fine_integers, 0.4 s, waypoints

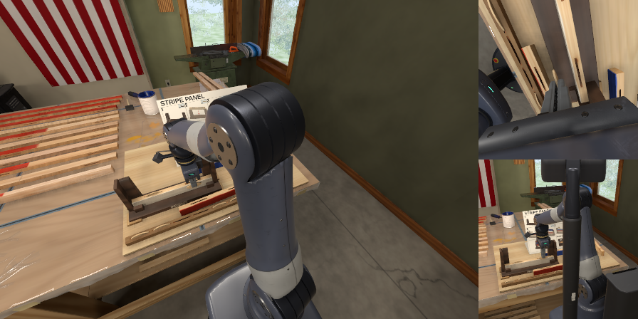R 456 114 108, -1 0 -100, 100 1 -1, 3. Base. Camera 16 122 628, 66 -28 -70, -39 -92 0
45551,11413,10795,-22045,-22307,112,258,0,0,0

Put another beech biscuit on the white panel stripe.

49759,11367,10318,-22077,-22336,62,0,-1,3,1
